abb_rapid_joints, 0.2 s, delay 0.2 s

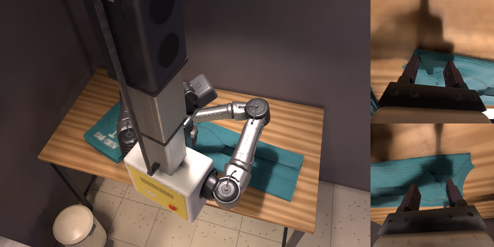R joints 101 -2 -99 119 96 -78 110, 275 100 130, -1 -2 -100, -16 99 -2, 58. L joints 83 45 -98 112 81 -78 -107, 473 192 32, 0 -3 -100, 9 -100 3, 57. Torso joints 331. Base. Camera -456 -444 1450, 49 37 -79, 53 -84 -6
T_ROB_R: MoveAbsJ [100.7,-2.5,-98.8,118.6,96.4,-77.8,110.3], vmax, fine, tool0;
T_ROB_R: g_MoveTo 57.8;
T_ROB_L: MoveAbsJ [82.7,45.4,-98.1,111.6,80.8,-78.1,-107.5], vmax, fine, tool0;
T_ROB_L: g_MoveTo 56.9;
Set_torso [331.3];
Set_base [0.0,0.0,0.0];

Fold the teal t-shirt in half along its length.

T_ROB_R: MoveAbsJ [96.6,-12.3,-102.7,109.9,92.2,-76.0,115.6], vmax, fine, tool0;
Set_base [0.2,0.1,0.0];
